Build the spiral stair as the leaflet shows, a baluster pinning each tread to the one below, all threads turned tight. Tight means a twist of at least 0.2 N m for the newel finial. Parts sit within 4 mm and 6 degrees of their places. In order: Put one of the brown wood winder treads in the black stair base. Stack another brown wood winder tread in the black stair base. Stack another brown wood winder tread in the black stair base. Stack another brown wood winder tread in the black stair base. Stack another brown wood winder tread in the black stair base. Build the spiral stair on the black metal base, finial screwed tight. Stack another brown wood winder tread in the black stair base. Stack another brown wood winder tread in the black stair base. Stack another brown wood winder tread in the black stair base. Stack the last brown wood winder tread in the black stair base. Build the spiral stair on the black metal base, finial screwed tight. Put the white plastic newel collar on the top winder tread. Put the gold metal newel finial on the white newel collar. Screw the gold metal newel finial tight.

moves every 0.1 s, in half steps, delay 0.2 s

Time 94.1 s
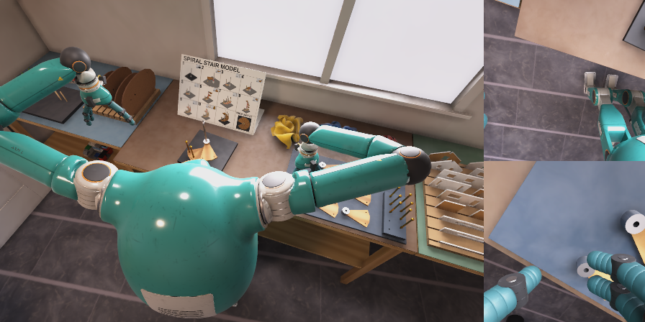C554 R560718381509598482591500542038t500472646i512527647m488527646e599629339 L384663412500600501600500494126t500575645i512426647m488426647e330624363

R514506492
hold
hold
hold
hold
hold
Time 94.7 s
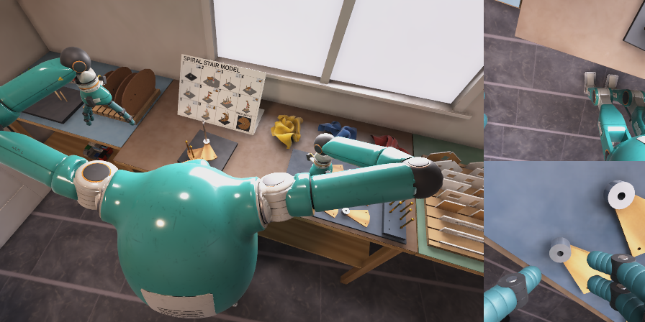C554 R570722375509598483589500546038t500472646i512527647m488527646e599625331 L384663412500600501600500494126t500575645i512426647m488426647e330624363

R499500503
hold
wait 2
R504532483t500502500i500499500m500499500
R507564469500502500500t500507498i500495499m500495499
R506576472t500503500i500498500m500498500
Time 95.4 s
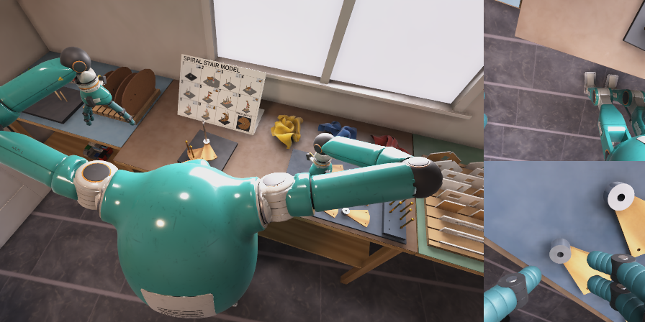C554 R570722375509598483589500546038t500472646i512527647m488527646e599626331 L384663412500600501600500494126t500575645i512426647m488426647e330624363

R504566488t500508498i500493499m500493499
R500540496t500498501i500500501m500500501
hold
Ri500502500
Ri500501500m500501500
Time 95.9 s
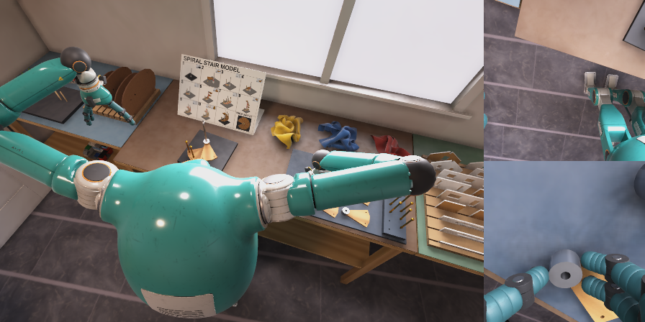C554 R571738370509598483589500545028t500477645i512522647m488522646e600631335 L384663412500600501600500494126t500575645i512426647m488426647e330624363

Rt500504500i500495500m500495500
R501500502t500505500
Rt500505500i500495500m500494500
Rt500505500i500494500m500494500
Rt500505500
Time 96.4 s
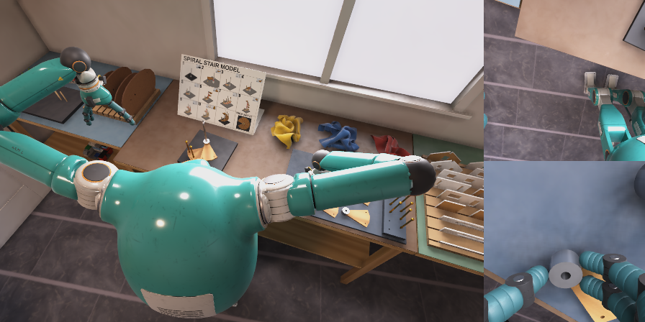C554 R571737370509598483589500545024t500479645i512520647m488520647e600631335 L384663412500600501600500494126t500575645i512426647m488426647e330624363

Rt500506498i500495498m500495498
Rt500512495i500491496m500491496
Rt500516493i500488495m500488495
hold
Rm500488495
Ri500488495
R500502500
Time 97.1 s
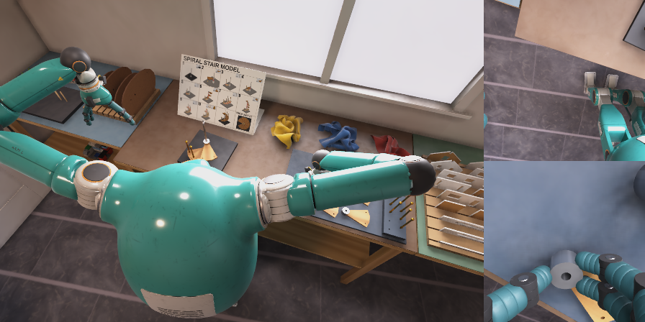C554 R571737371509598483589500545018t500482645i512517646m488517647e600631335 L384663412500600501600500494126t500575645i512426647m488426647e330624363

hold
hold
hold
R500492500
R500482500
